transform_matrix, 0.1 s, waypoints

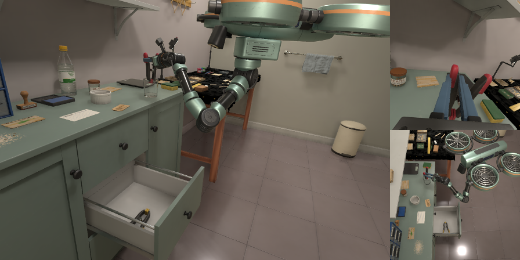R 523 -177 656, 61 -79 -11, -76 -61 21, 14. Camera 373 1019 776, -10 -92 -38, -99 7 8
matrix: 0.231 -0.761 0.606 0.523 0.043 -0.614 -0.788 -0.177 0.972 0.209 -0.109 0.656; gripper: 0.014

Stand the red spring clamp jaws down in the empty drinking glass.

matrix: 0.234 -0.766 0.598 0.524 0.043 -0.607 -0.794 -0.177 0.971 0.211 -0.109 0.639; gripper: 0.000
